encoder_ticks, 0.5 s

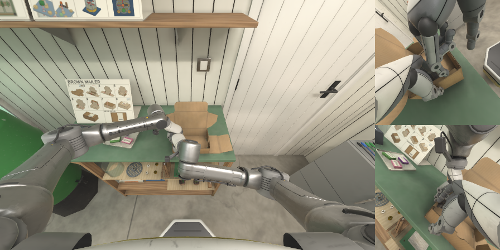R joints 32 20 -69 115 -3 -79 69, 508 71 86, 12 15 -98, 94 32 16, 42, tips 12 11 134, 16 91 135, 6 47 80, -11 44 71. L joints 52 40 -68 99 73 -59 -24, 589 83 39, -1 17 -98, -6 98 17, 7, tips 17 -39 134, 24 -60 135, 7 -63 134, -11 -62 131. Torso joints 858. Base. Head 0 48. Camera 135 1 695, 67 0 -74, 0 -100 0
2412,2275,1258,3361,2012,1148,2828,42,12,11,134,16,91,135,6,47,80,-11,44,71,2637,2500,1280,3171,2879,1381,1779,7,17,-39,134,24,-60,135,7,-63,134,-11,-62,131,858,0,0,2048,2048,2593

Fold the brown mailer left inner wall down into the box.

2412,2275,1258,3360,2012,1149,2828,42,12,11,134,16,91,135,6,47,80,-11,43,71,2638,2494,1278,3167,2876,1381,1781,9,17,-38,134,24,-61,134,7,-65,134,-11,-63,131,858,0,0,2048,2048,2593
